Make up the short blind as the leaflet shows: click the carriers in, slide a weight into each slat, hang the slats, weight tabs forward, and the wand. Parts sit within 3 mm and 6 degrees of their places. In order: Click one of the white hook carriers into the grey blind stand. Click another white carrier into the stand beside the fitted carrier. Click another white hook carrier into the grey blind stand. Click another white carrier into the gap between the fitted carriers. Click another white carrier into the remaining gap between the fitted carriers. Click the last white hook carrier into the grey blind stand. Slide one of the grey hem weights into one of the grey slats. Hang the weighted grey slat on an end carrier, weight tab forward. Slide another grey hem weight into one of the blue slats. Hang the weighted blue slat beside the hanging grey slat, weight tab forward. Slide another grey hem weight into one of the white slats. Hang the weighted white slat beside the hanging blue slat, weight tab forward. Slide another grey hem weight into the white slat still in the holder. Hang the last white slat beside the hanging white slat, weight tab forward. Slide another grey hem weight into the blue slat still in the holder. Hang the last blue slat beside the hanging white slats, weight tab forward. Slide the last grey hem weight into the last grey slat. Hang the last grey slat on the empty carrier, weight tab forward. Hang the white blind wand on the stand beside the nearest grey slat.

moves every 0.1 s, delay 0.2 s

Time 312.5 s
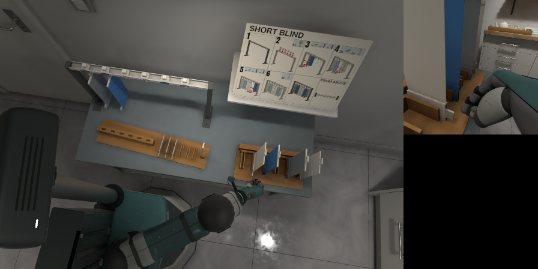C575 R564816281517580557598491484000t512549620i521547623m504551624e512692245

R495441505517506494500t500489501i501508501m500507501
R494443506518505495500t501495501i499504500
R494446506519504495500i499501500m501501500
R494454506517503496500t501500501
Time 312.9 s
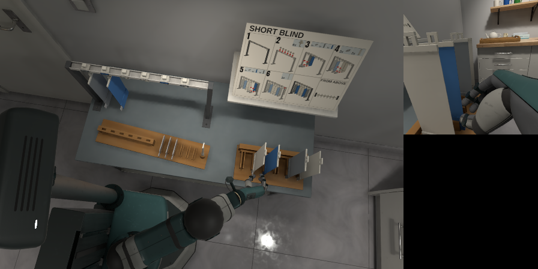C575 R563792282528565571596488474015t513532623i524562627m503562626e503678241

R495463505515502497500i499499499
R497473504511502497500
R498482503507501498500t501501500m500500499
R499491502504500499500t501501501i499500500m500499499
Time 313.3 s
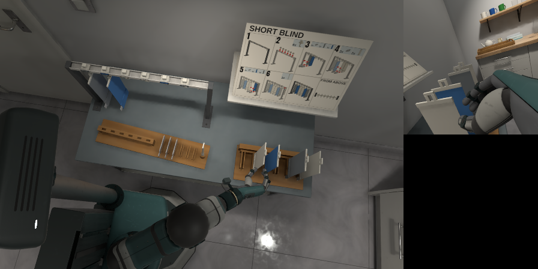C575 R561771285535544583594491466018t514530624i522563626m504563626e494669238

Rt501501501
hold
hold
R503504508500499500500
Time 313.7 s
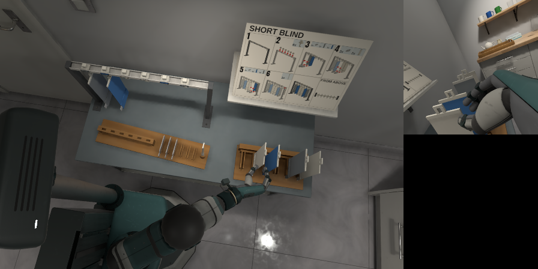C575 R560766286536537586593492464016t514531625i521563626m504562625e493667238

R507507516500498500500
R508509519501498501500
R507508518501498501500
R506506515500498500500
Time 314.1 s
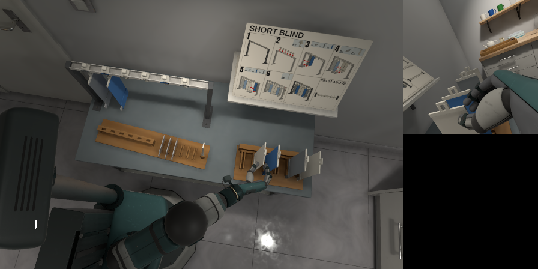C575 R562768291534537587594492467016t515531625i521562626m504562625e495670241

R505505513500498500500
R504505511
R504504509500499500500
R502502506
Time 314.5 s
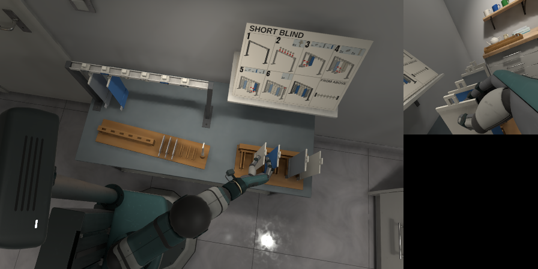C575 R564771297531537588595493469016t515531625i521562626m504562625e496672243

R501500502
hold
Rt501506500i500494500m500495500
R500500500
Rt500506500i500493500m500495500
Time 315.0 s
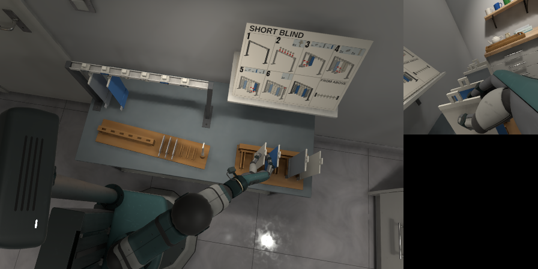C575 R565771299531537588595493470016t515531625i521562626m504562625e497674245

Rt500506500i500493500m500495500
Rt500505500i500493500m500495500
Rt500505500i500495499m500494500
R500499500t501510497i499492497m501498499
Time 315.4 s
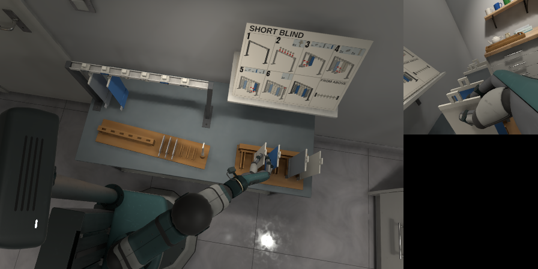C575 R565771299531537588595493470002t515538625i521555626m504556626e497674245

R500492499t503528487i498482492m501494496
R499483498t506543474i497474485m501489493
R497473497t507546470i497472483m501489493
R495468497
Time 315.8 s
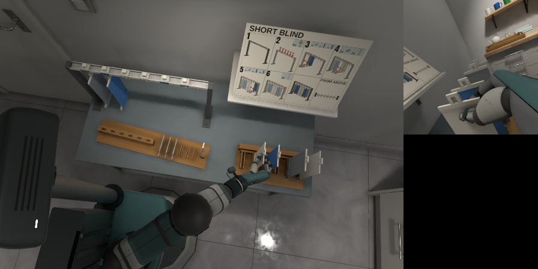C575 R565770299531537588595493470000t515539625i521550626m504551624e496673244

R494473498500500500500t507543472m499488493
R494480500i497471482
R496489501
R498496501501500499500
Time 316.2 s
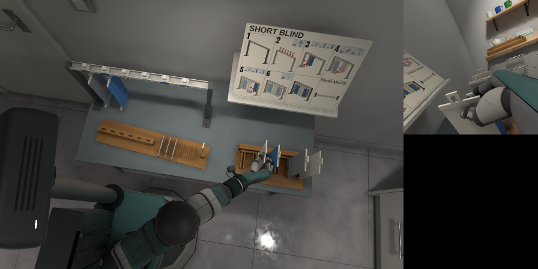C575 R563758298530537588595493470000t516542624i521551625m509552624e487663238

hold
R500501500500500500500i497472483m496486492
hold
hold
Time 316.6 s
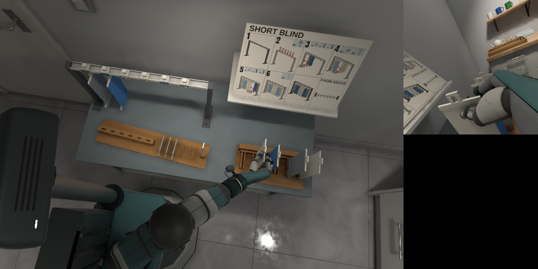C575 R562756299530536588595493471000t515542624i521551625m509552624e486663238

R502488496497501502500
R503477490495501504500
R504468483493502505500
R507466478492503506500
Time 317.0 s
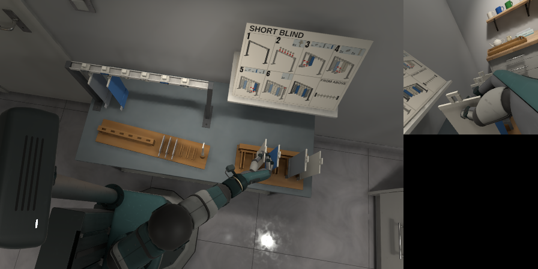C575 R563753298530539587595494470000t515542624i521551625m508552624e481659234

R512467473492504505500
R517472468492505504500
R523481466494506502500
R529490467496507501500
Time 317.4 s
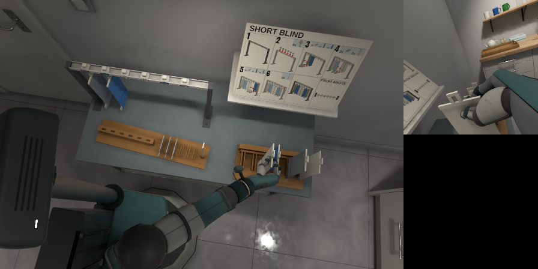C575 R566741289530549582594497467000t515542624i521551625m508552624e471653226

R536499470498507500500t508542472m498485491
R539505474499507499500
R541510477500507499500
R541512479501506498500t509542472m501487492
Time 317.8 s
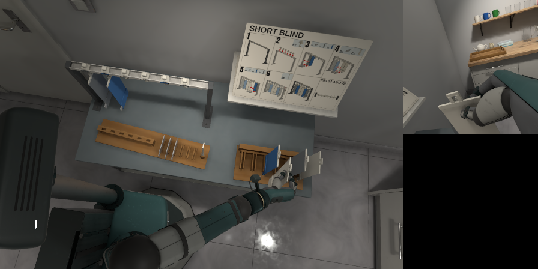C575 R578736276537555575591497458000t515542624i521551625m506552624e471652222

R542514482502506498500m502488493
R542515486502505499500
R541516493503504499500m498485491
R538515500503503499500
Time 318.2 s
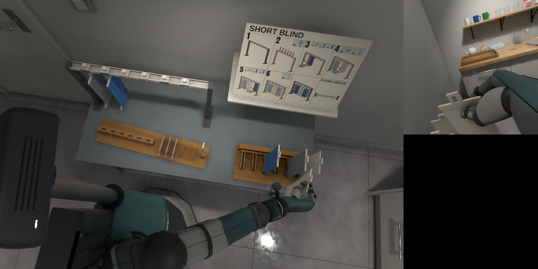C575 R596741268544554572586496450000t515543624i521551625m507553624e484658224

R530512503503502499500
R520508503502501500500
R509503501
R503500500
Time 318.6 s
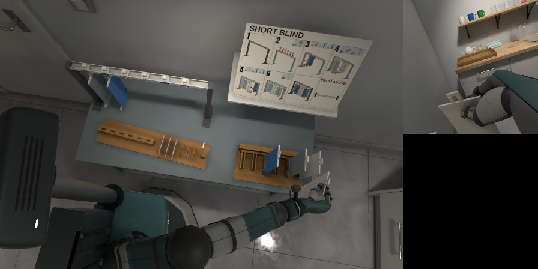C575 R611747268548551572584497446000t515543624i521551625m506553624e497667226

hold
hold
hold
B497500500
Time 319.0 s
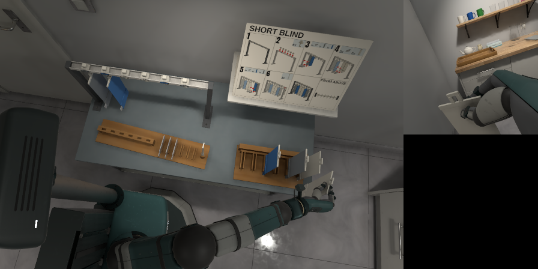C575 R614748269548550572584498446000t515543624i521551625m506553624e499669227

B492500500
B485500500
R498499500 B479500500
B473500500
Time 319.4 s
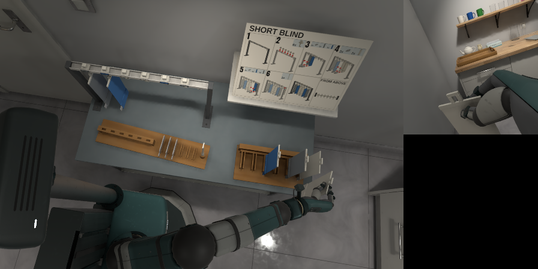C575 R612748269548550572584498446000t515543624i521551625m506553624e496669227

B468500500
B462500500
B457500500
B452500500
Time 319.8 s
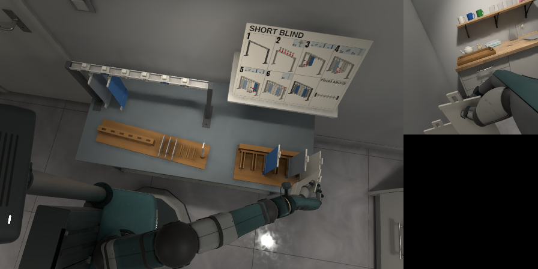C575 R600748271548550572584498446000t515543624i521551625m506553624e482668229

B447500499
B443500499
B439500500
B437500500
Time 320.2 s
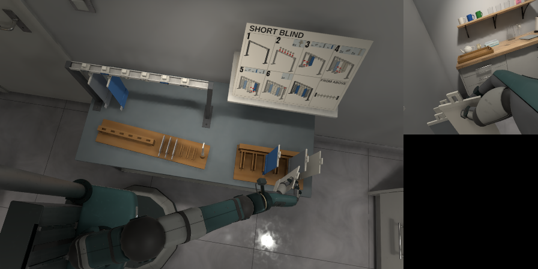C575 R582748273548550572584498446000t515543624i521551625m506553624e467668231

Rt510541472 B434500500
B430500499
B428500499
B427500500
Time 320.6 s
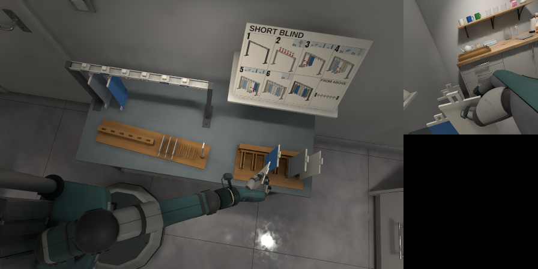C575 R555748277548550572584498446000t515543624i521551625m506553624e440668235

B427500500
B425500500
B425500499
B426500500
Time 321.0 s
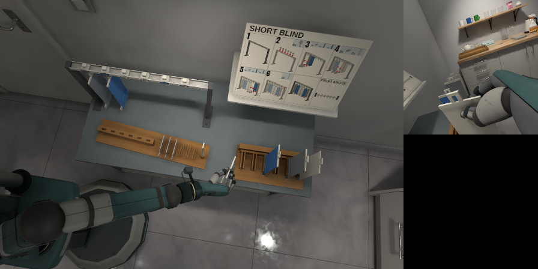C575 R524748282548550572584498446000t516543624i521551625m506553624e409668240

B427500500
B428500500
B430500499
B433500499
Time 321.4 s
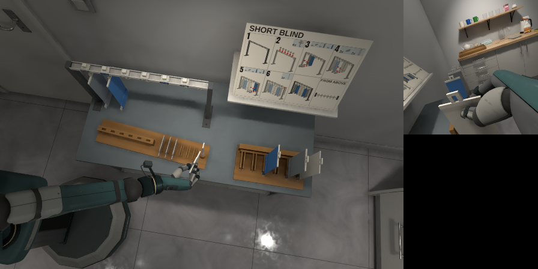C575 R492748286548550572584498446000t516543624i521551625m506553624e377668245

B437500499
B440500500
B444500500
B447500500
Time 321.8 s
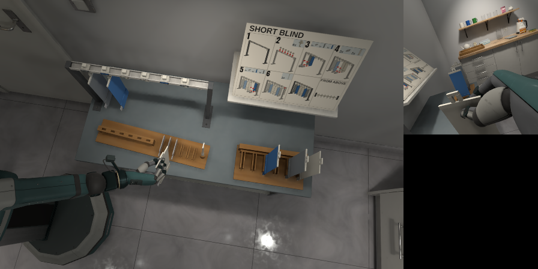C575 R463748290548550572584498445000t516543624i521551625m506553624e348668249

B452500500
B457500500
B462500500
B468500500
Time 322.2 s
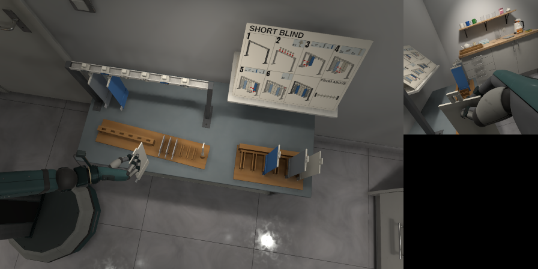C575 R441748294548550572584498445000t516543624i521551625m506553624e326668252

B473500500
B479500500
B485500500
B492500500
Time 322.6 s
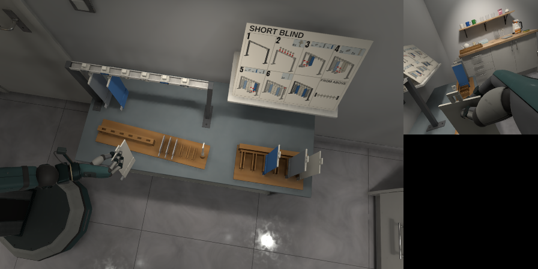C575 R426748296548550572584498445000t516543624i521551625m506553624e312668254

hold
hold
hold
hold
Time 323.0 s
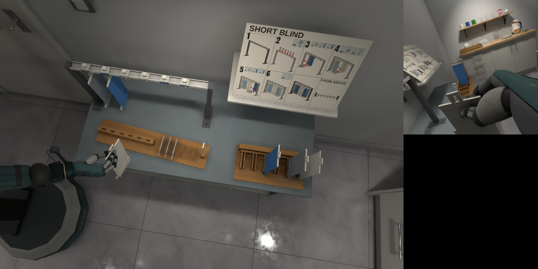C575 R422748296548550572584498445000t516543624i521551625m506553624e307668255

R503501510500499499500t510541473i497472484m500484491
R507504521500497499500
R510506531500496499500m500485491
R511506537501495498500m502489493
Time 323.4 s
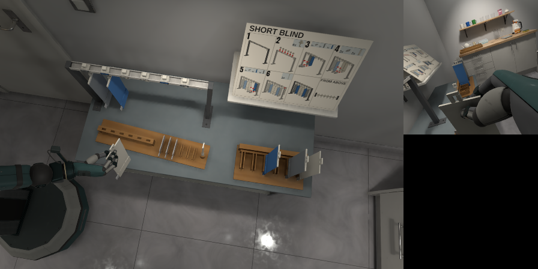C575 R423748298548550572584497446000t516542624i521551625m505552624e308669256

R510507539501495498500
R510507541501495498500t509541473i497471483m500486491
R509507541502495499500m498484490
R508507540502495499500
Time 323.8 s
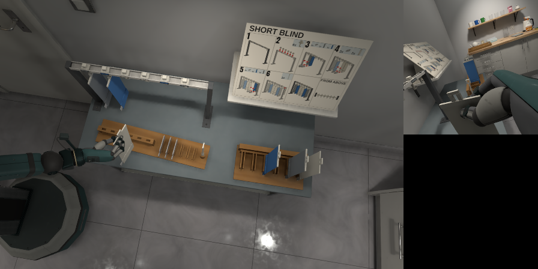C575 R427751313544548576588496452000t517543624i521552626m507552624e313676262

R507507540502496499500m500487492
R507507540503496499500
R506507541503496500500
R505507541503496500500m499485490
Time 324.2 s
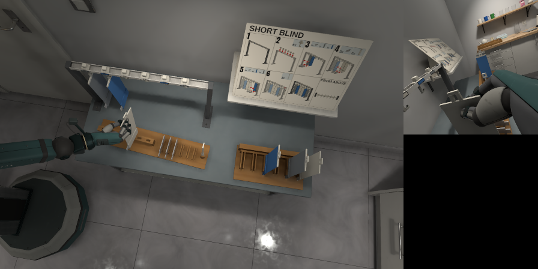C575 R430754331539546580591496458000t516542624i521551626m505552623e317684269

R504507540503496500500
R503507540503496500500
R502506538502496500500m501489494
R501505534502497500500
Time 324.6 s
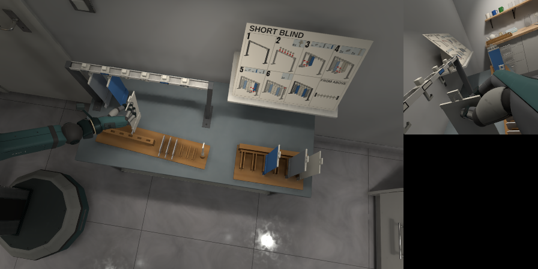C575 R433758351533542585593498464000t516542624i521551626m503551623e321697279

R500504526502498500500
R500503517502498500500
R500501509
hold
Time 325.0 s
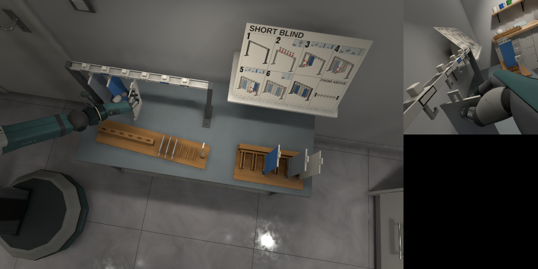C575 R433760363529540587595499468000t516542624i521552626m503552623e322704283

hold
hold
hold
R500500505500499498500
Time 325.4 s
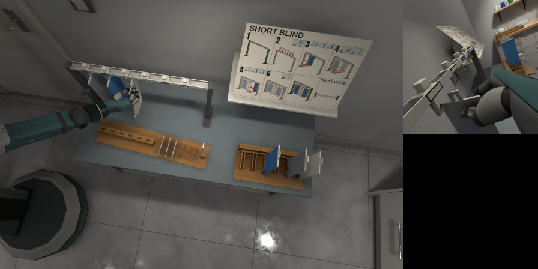C575 R433760366529539588595499469000t516542624i521552626m503552623e322706284

R499500511500498495500
R499500513500498494500
R499499511500498494500
R497500507t508541473
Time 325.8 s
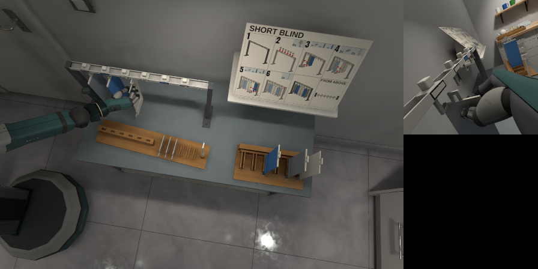C575 R432760368529538588596496471000t516542624i521552626m503552623e322708285

R495500503501499499500
R494499501
R494500501
R495501501
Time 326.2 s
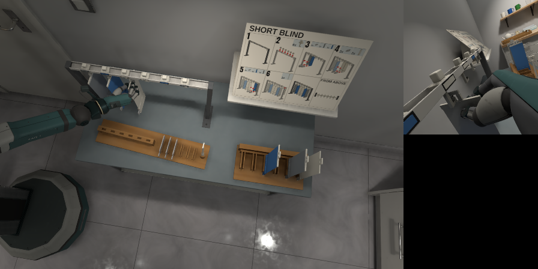C575 R431760371529536589596491473000t516543624i521552626m503552623e322710286

R496502501
R497503500
R499504500
R500503500
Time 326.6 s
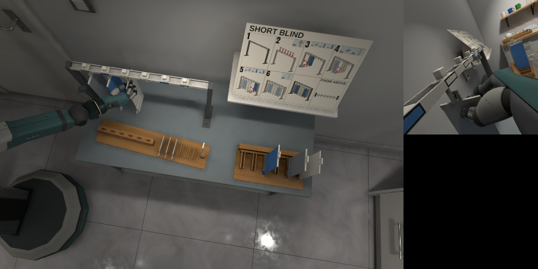C575 R429761372528536589596491473000t516543624i521552626m503552623e321709287

hold
hold
Rt504523490i498484493m501494497
Rt499500500i500499500m500499500
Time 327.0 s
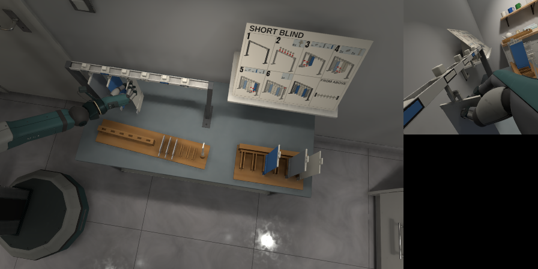C575 R429762372528536589596491473000t516543624i521552626m503552624e321709287

Rt500498500i499502500m500502500
Rt498497499i496504500m500504500
Rt499492499i499510499m500510500
R500500500t499491499i500512499m500510501
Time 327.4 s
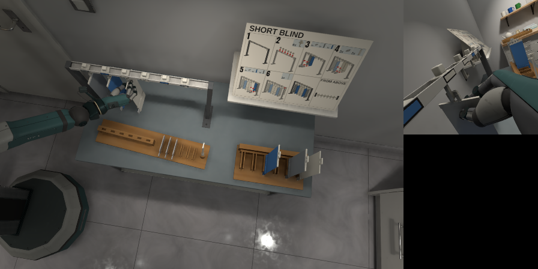C575 R429762372528536589596492473000t516539625i523553626m503553624e321709287

Rt500494500i499507499m500505501
Rt500498501i499502500m501501501
R499500494
R497500484500501499500
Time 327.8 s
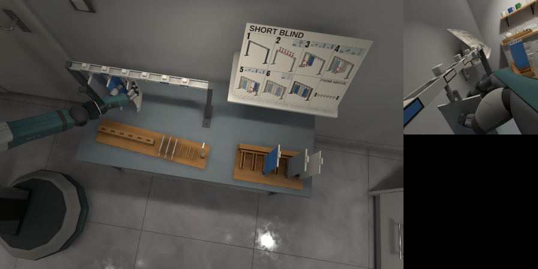C575 R429762372528536589596492473016t515532623i522563625m503563625e321709287

R495499476500502499500i500499500
R495499472500503500500
R495502471498503500500
R495507472496502501500
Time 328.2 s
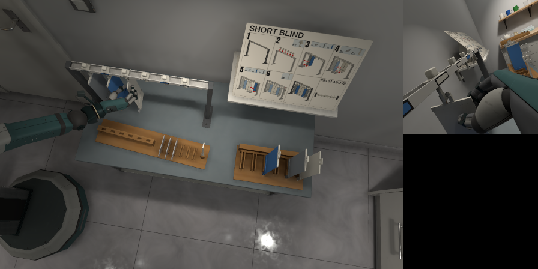C575 R428762366530536589595491471016t515531625i521562625m504562625e321704284

R495516472493502502500
R495528468489501503500
R495536465486501505500
R495541462484500506500
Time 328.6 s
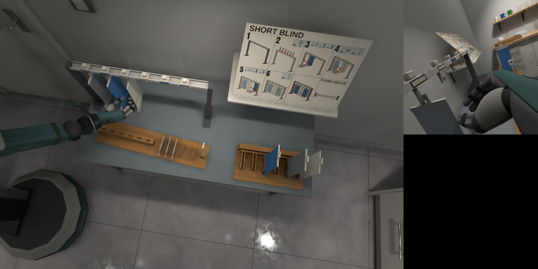C575 R426765353533541585594490469015t515532625i521562625m504562625e321698280

R494543460483500506500
R494544459483499507500
R494543460484499507500
R495541461485499507500
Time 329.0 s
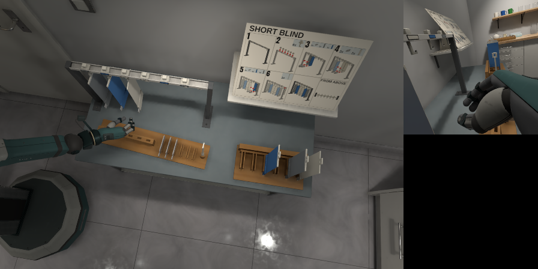C575 R424783337530561574595490470015t515532625i521562625m504562625e323697275

R496536466487499507500
R497530471489499506500
R498523477492499504500
R499517483494499503500
